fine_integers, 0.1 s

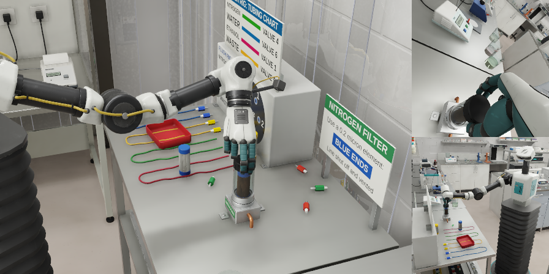R 481 -556 163, 1 0 -100, -71 -70 0, 55, tips 15 11 125, 24 81 126, 6 81 126, -10 40 66, -21 40 59. Base. Camera -372 -1217 865, 63 59 -51, 68 -73 0
48111,-55601,16342,-28957,12147,-81,5487,1515,1131,12467,2359,8128,12592,587,8109,12583,-987,4002,6604,-2107,3951,5914,0,0,0

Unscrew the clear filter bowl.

48121,-55598,16352,-28958,12146,-81,3463,1516,1098,12470,2357,7359,12586,586,7745,12582,-995,4000,6552,-2077,3948,5908,0,13,0
